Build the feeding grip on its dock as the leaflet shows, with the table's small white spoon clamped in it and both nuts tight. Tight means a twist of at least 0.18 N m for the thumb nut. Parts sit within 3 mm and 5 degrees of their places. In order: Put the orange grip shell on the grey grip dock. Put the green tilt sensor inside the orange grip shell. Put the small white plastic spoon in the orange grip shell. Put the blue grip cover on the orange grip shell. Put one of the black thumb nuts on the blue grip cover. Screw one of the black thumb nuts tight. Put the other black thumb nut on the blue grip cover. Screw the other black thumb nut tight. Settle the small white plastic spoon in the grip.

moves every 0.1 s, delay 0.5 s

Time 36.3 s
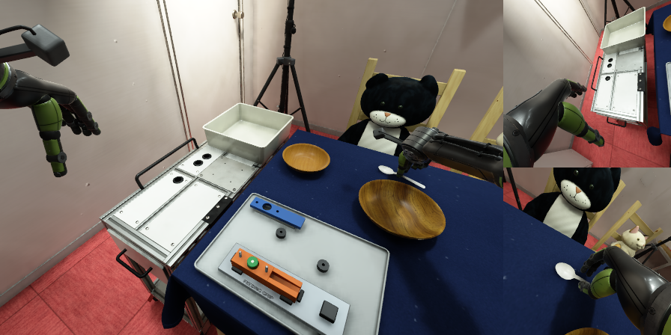C539 R623622398511599511566484573017t515531625i524563625m506563626r490540566l479539559e610555300 L428555333500600500512500401096t515512623i521394624m504394625r487393622l472396602e379546269

R500500499t501506500i500495500m500494500
hold
Rt501506500i500495500m500494500
Rt501504499i499498500m500498499
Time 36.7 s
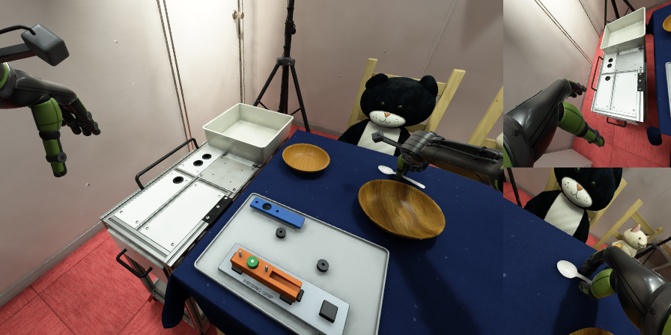C539 R623624398511599511566484573017t514531625i524563625m506563626r490540566l479539559e610556301 L428555333500600500512500401096t515512623i521394624m504394625r487393622l472396602e379546269

Rt501504499i499499500m500499499r500500499l500500499
Ri499499500m500498500
Rt500503499m500498500
Rr500500499
Rr500500498l500500499
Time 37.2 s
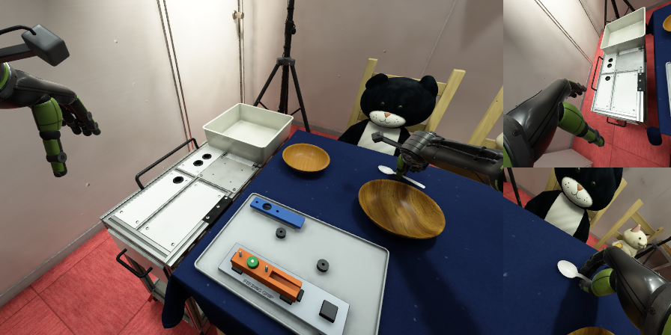C539 R623624398511599511566484573008t515535625i524559625m506557626r490540566l479539559e610556301 L428555333500600500512500401096t515512623i521394624m504394625r487393622l472396602e379546269

hold
R500496499
R500491499
R499482500e501491498
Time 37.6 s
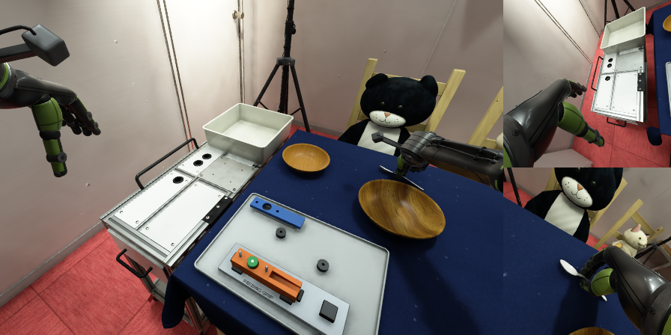C539 R623624398511599511566484573005t515537624i523558626m506555625r490540565l478539559e610556301 L428555333500600500512500401096t515512623i521394624m504394625r487393622l472396602e379546269

R499476499e502488498
R499483499
hold
R500498499
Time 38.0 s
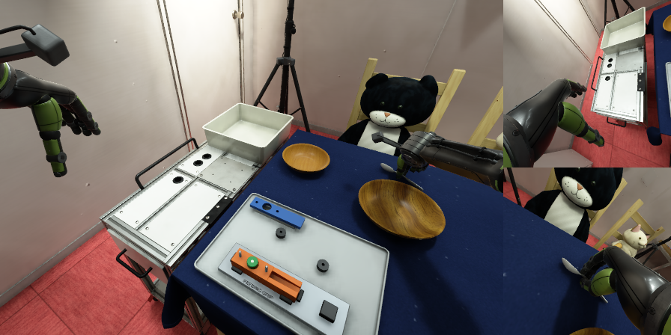C539 R623624398511599511566484573003t515538624i523557626m506555625r490540564l478539558e610556301 L428555333500600500512500401096t515512623i521394624m504394625r487393622l472396602e379546269

hold
R500499499
R500503498502500498500
R501507497504500497500
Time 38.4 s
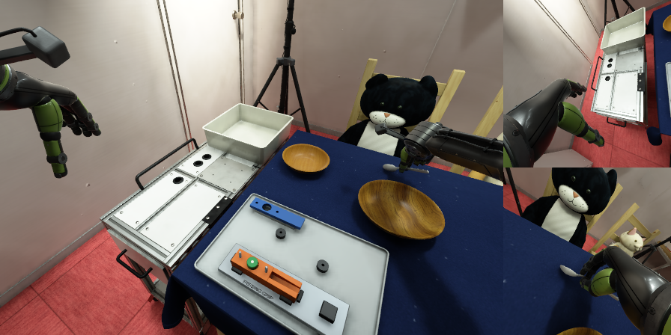C539 R623617398511599511566484573002t515539624i523557626m506555625r490540563l478539558e611553300 L428555333500600500512500401096t515512623i521394624m504394625r487393622l472396602e378546269

R501509496505500496500
R501509497505500496500
R500508497504500496500
R500506497504500497500
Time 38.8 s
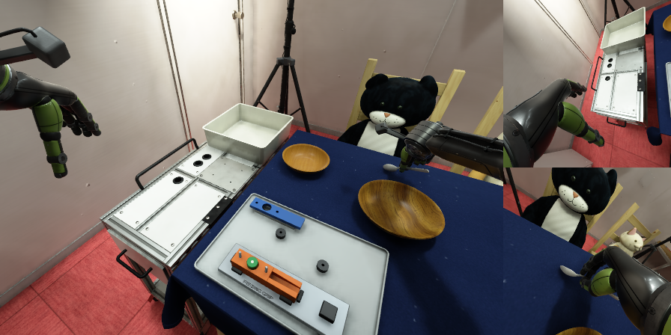C539 R623617398511599511566484573002t515539624i523557626m506555625r490540563l478539558e611553300 L428555333500600500512500401096t515512623i521394624m504394625r487393622l472396602e378546269

R500503498502500498500
R500501498
hold
hold
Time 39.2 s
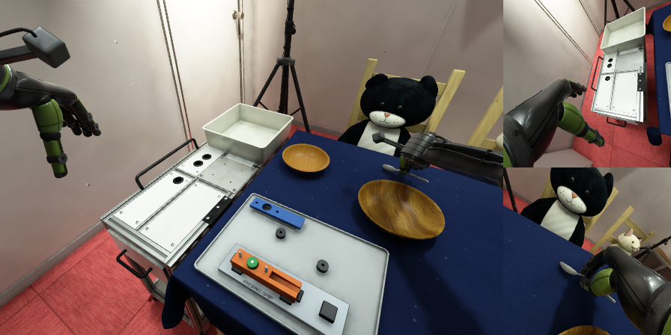C539 R624622397517597518565475572002t515539624i523557626m506555625r490540563l478539558e613555298 L428555333500600500512500401096t515512623i521394624m504394625r487393622l472396602e378546269

hold
hold
hold
hold
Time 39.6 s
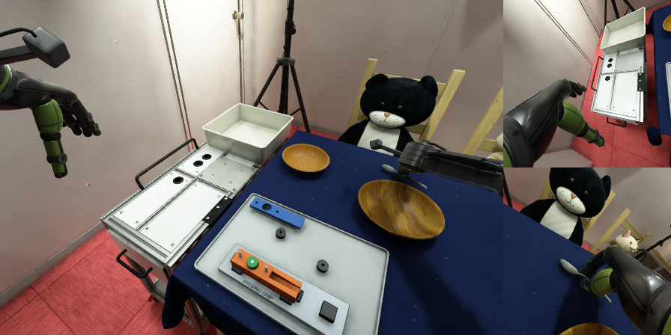C539 R624623397519596521564472571002t515539624i523557626m506555625r490540563l478539558e613556298 L428555333500600500512500401096t515512623i521394624m504394625r487393622l472396602e378546269

R499497499
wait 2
R500499499
hold
Rt500499500i501501500m500502500l501500500
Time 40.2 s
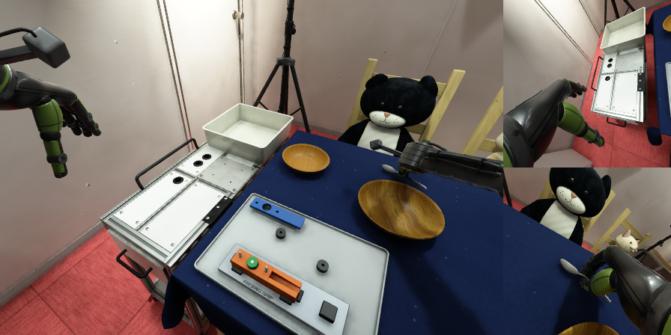C539 R624623396519596520564472571002t515539624i523557626m506555625r490540563l478539558e613556298 L428555333500600500512500401096t515512623i521394624m504394625r487393622l472396602e378546269

Rt500495501i501504500m500506500r500500502l501500501
Rt500493501i500505500m500508500l500500502
Rt500493501i500505500l500500502
Rt500496500r500500501
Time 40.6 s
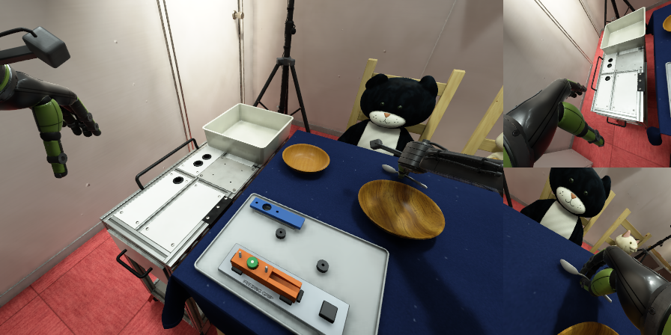C539 R624623396519596520564472571002t515539624i523557626m506555625r490540563l478539558e613556298 L428555333500600500512500401096t515512623i521394624m504394625r487393622l472396602e378546269

Ri500501500
hold
hold
hold
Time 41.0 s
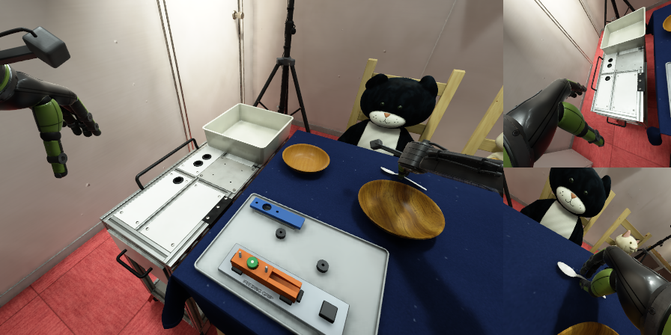C539 R624623396519596520564472571010t515535624i524560625m506559625r490540565l479539559e613556298 L428555333500600500512500401096t515512623i521394624m504394625r487393622l472396602e378546269

hold
R499499498498500502500
R498499498496500504500
R497498497495500504500
R497498497496500504500
R498498498497500503500
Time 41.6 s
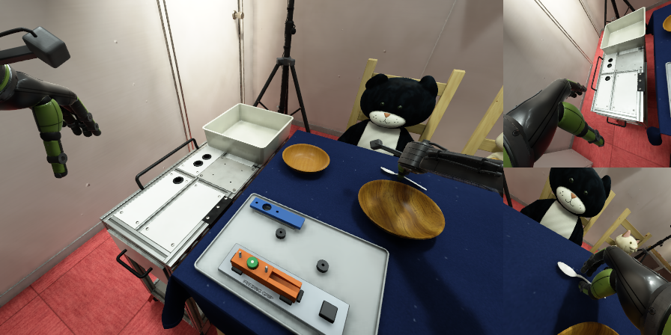C539 R624623396519596520564472571017t515531624i524563625m506563625r490540566l479539560e613556298 L428555333500600500512500401096t515512623i521394624m504394625r487393622l472396602e378546269

R499498499499500501500
hold
R500499499
hold
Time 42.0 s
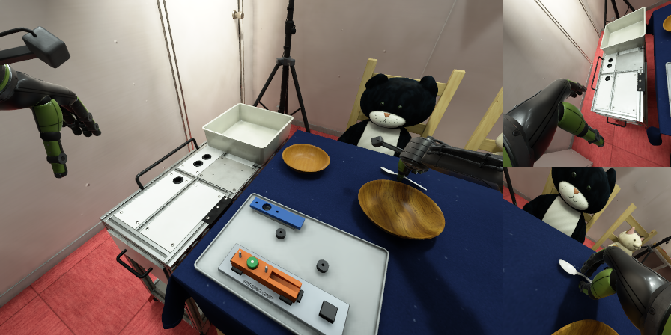C539 R623623395515598515566479573017t515531624i524563625m506563625r490540566l479539560e613555298 L428555333500600500512500401096t515512623i521394624m504394625r487393622l472396602e378546269

hold
hold
R500499498
hold
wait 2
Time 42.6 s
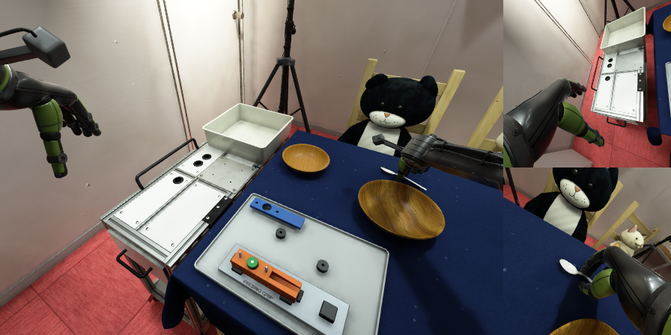C539 R623623395513598513566482573017t515531624i524563625m506563625r490540566l479539560e612555298 L428555333500600500512500401096t515512623i521394624m504394625r487393622l472396602e378546269

R501499501499501501500
R503499503497502503500
R503500503496502504500
R501500502496502504500
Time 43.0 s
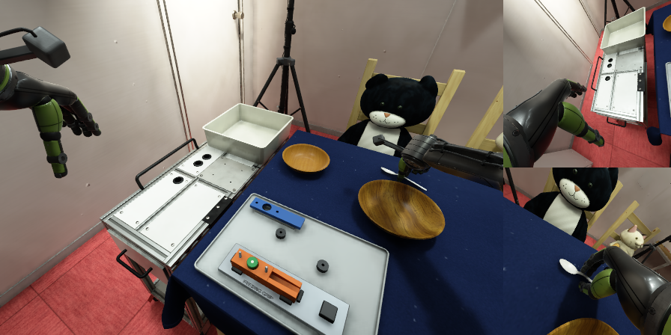C539 R623624395513598513566482573017t515531624i524563625m506563625r490540566l479539560e613555298 L428555333500600500512500401096t515512623i521394624m504394625r487393622l472396602e378546269

R499499500497502503500
R498498498
R498499497
R498498497
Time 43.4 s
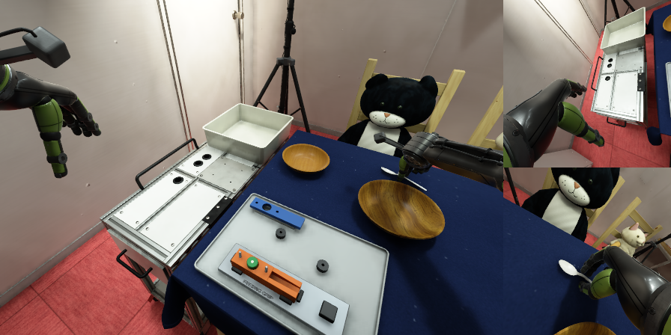C539 R624624396510599510568486572017t515531624i524563625m506563625r490540566l479539560e612555299 L428555333500600500512500401096t515512623i521394624m504394625r487393622l472396602e378546269

R498498497501500499500
R498498497
hold
hold
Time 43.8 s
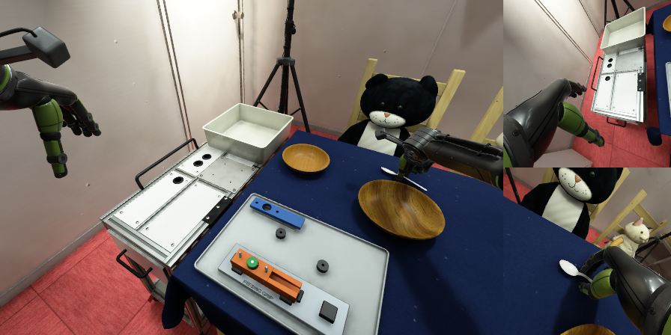C539 R623624396507600506570491571017t515531624i524563625m506563625r490540566l479539560e610556301 L428555333500600500512500401096t515512623i521394624m504394625r487393622l472396602e378546269

hold
hold
R500498499502500499500e499496501
R500498499503500497500e500495500
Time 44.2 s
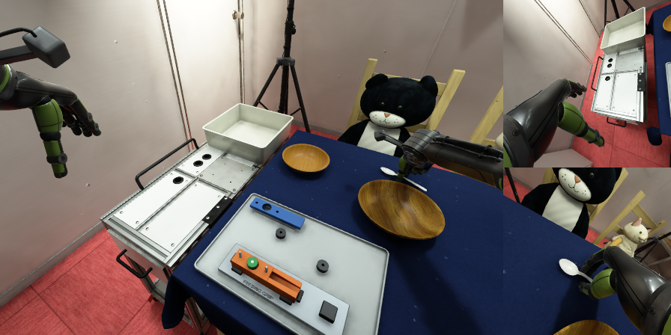C539 R623624395508599507570490571017t515531624i524563625m506563625r490540566l479539560e611555300 L428555333500600500512500401096t515512623i521394624m504394625r487393622l472396602e378546269

hold
hold
hold
hold
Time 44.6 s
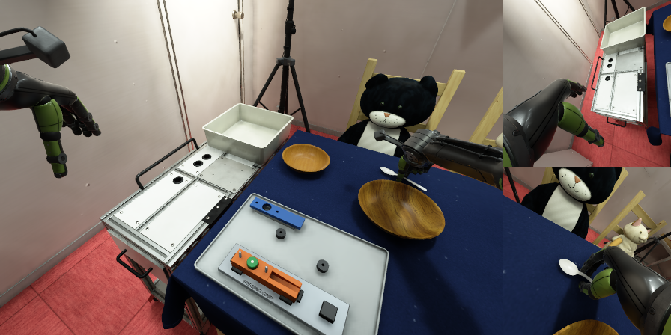C539 R623624395508599507570489571017t515531624i524563625m506563625r490540566l479539560e611555300 L428555333500600500512500401096t515512623i521394624m504394625r487393622l472396602e378546269

Rt500502500i500497500m500498500
Rt500505500i500495500m500495500
Ri500495500
Rt500505500i500495500m500495500
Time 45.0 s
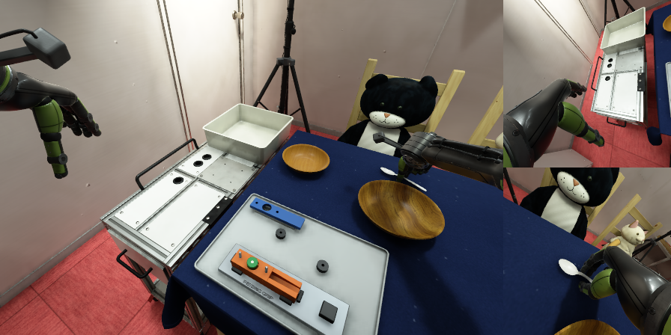C539 R623624395510599510569486571017t515531624i524563625m506563625r490540566l479539560e611554300 L428556333500600500512500401096t515512623i521394624m504394625r487393622l472396602e378546269

Rt500502500i500498500m500499500
Rm500499500r500500499l500500499
Rt500502499i500498499r500500498l500500498
hold
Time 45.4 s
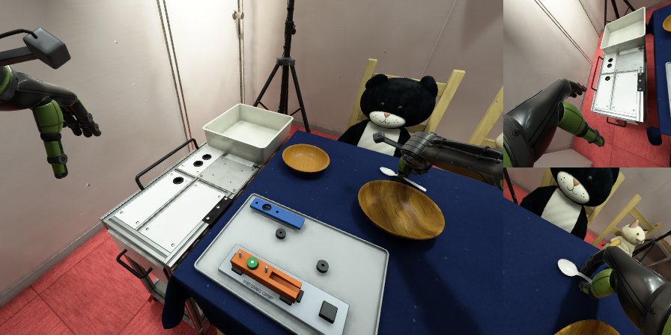C539 R623624395510599510569486571011t515534624i524559626m506560625r490540566l479539560e611554300 L428556333500600500512500401096t515512623i521394624m504394625r487393622l472396602e378546269

hold
Rm500499500
Rr500501499
Rm500498499
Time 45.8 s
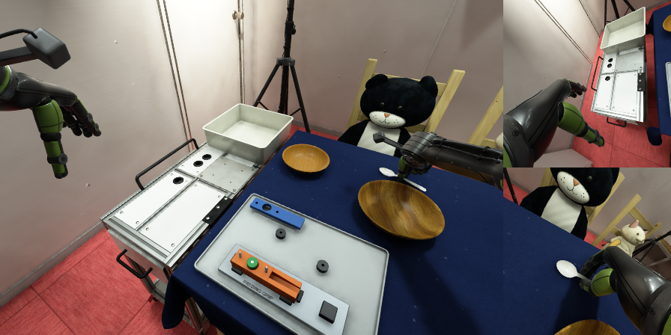C539 R623624395510599510569486571006t515536625i524557626m506557625r490540565l479539559e611554300 L428556333500600500512500401096t515512623i521394624m504394625r487393622l472396602e378546269

R500496499
R500493499
R500485499
R500477499
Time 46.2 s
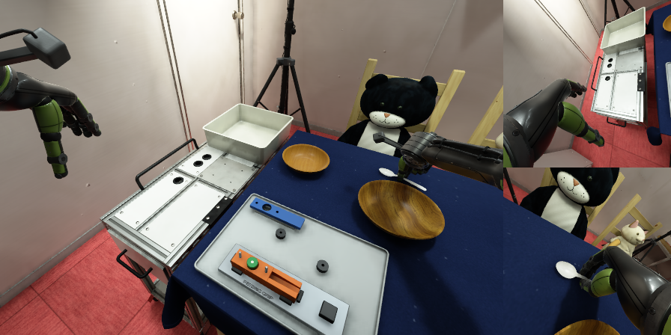C539 R623624395510599510569486571005t515536624i524556625m506557625r490540564l478539558e611554300 L428556333500600500512500401096t515512623i521394624m504394625r487393622l472396602e378546269

R500480499
hold
hold
hold
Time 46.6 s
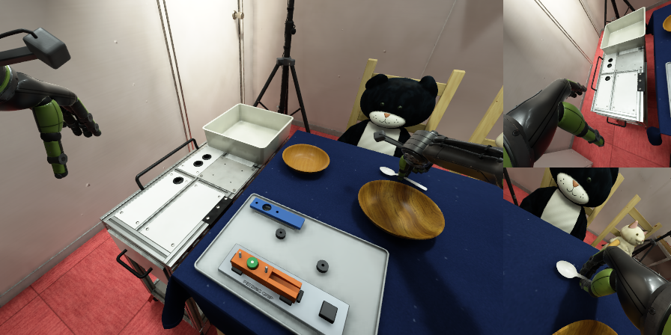C539 R623621395510599510569486571005t515536624i524556625m507557625r490541563l478539558e611553299 L428556333500600500512500401096t515512623i521394624m504394625r487393622l472396602e378546269

hold
R498486498500488500500
R496474496500475500500
R490469489500466501500
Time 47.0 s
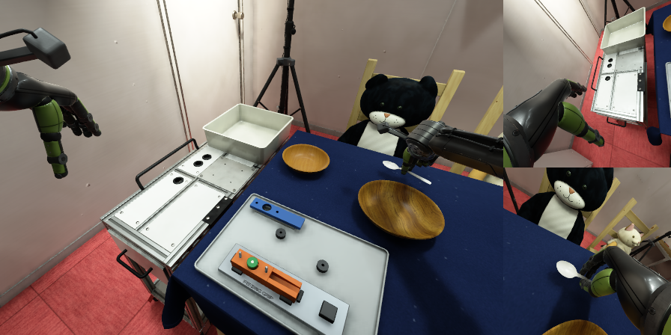C539 R623617395510599510569486571005t515536624i524556625m507557625r490541563l478539558e612552299 L428556333500600500512500401096t515512623i521394624m504394625r487393622l472396602e378547269

R481472483499461501500
R474479479499458500500
R470489476499457500500
R468495475499457500500
R467498474498457500500
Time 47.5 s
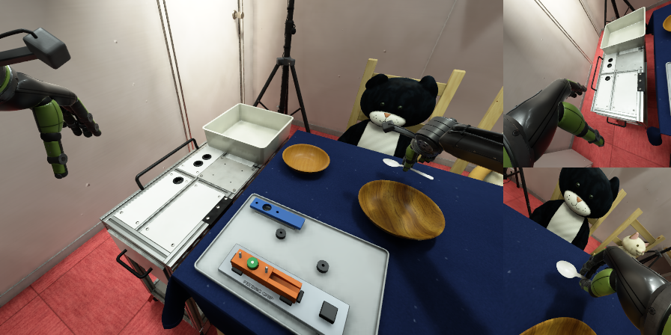C539 R622612394508599511556486582005t515536624i524556625m507557625r490541563l478539558e616550294 L428556333500600500512500401096t515512623i521394624m504394625r487393622l472396602e378546269

R465499472498455500500
R463499471498453500500e498501502
R462498470499452500500
R461498470499451499500
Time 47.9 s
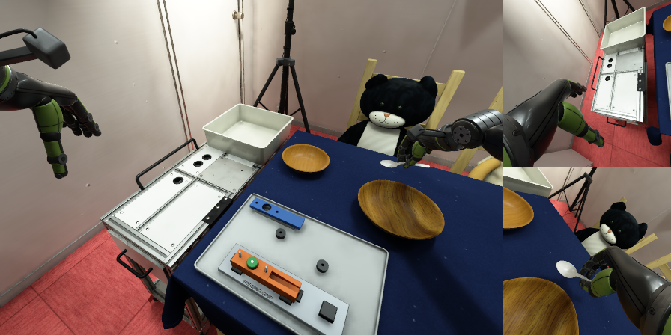C539 R612604386502599511499489599005t515536624i524556625m507557625r490541563l478539558e624551282 L428555333500600500512500401096t515512623i521394624m504394625r487393622l472396602e378547269

R461499470498451499500
R461499470498451499500
R461499470499451498500e483497525
R461500469500451498500e482496525
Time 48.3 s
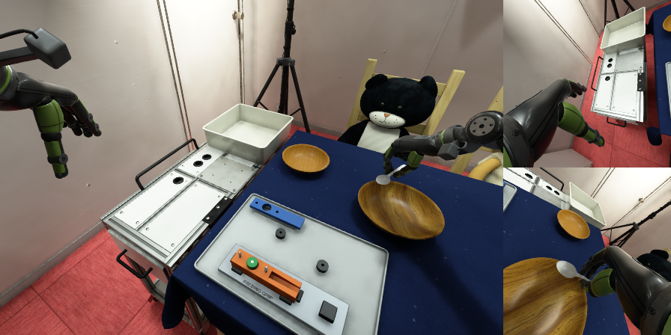C539 R595604373496600507431492572005t515536624i524556625m507557625r490541563l478539558e625553280 L428555333500600500512500401096t515512623i521394624m504394625r487393622l472396602e378546269

R461499469500451498500e480496525
R461499469499451498500
R461499469500451498500
R461500469500451499500
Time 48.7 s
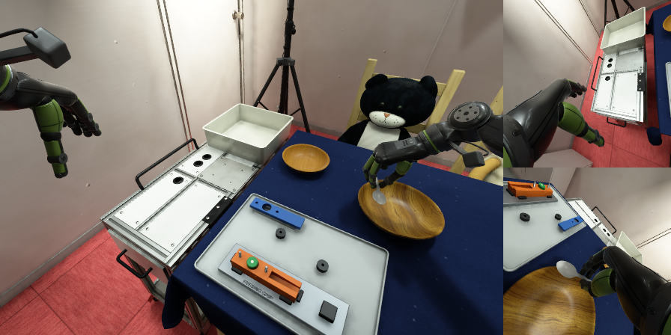C539 R581604362495600503402495518005t515536624i524556625m507557625r490541563l478539558e622553287 L428555333500600500512500401096t515512623i521394624m504394625r487393622l472396602e378546269

R465500471501455499500e474496524
R474500478501466499500
R484499486500478499500
R493499493
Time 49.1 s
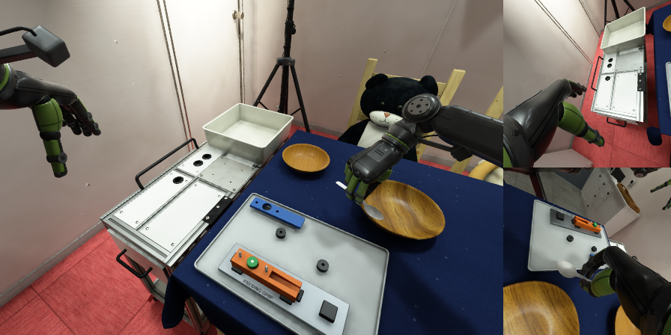C539 R565603349497600501415498448005t515536624i524556625m507557625r490541563l478539558e614551297 L428555333500600500512500401096t515512623i521394624m504394625r487393622l472396602e379546269

hold
R501499499500500500500
hold
R500499499 B499502499
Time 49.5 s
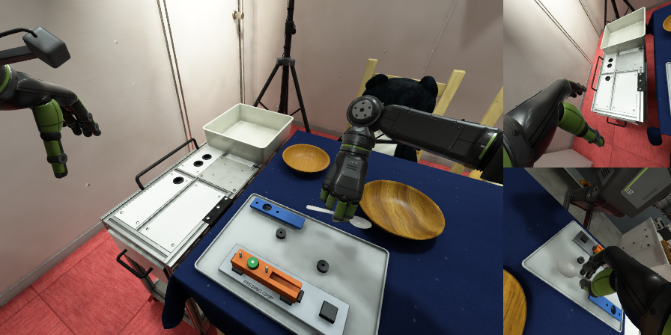C539 R551604338498600501463501407005t515536624i524556625m507557625r490541563l478539558e605551305 L428556333500600500512500401096t515512623i521394624m504394625r487393622l472396602e379546269

B497509493
B492521482
R498498498500500500500 B488534471
R496497497 B484546463
B482553457
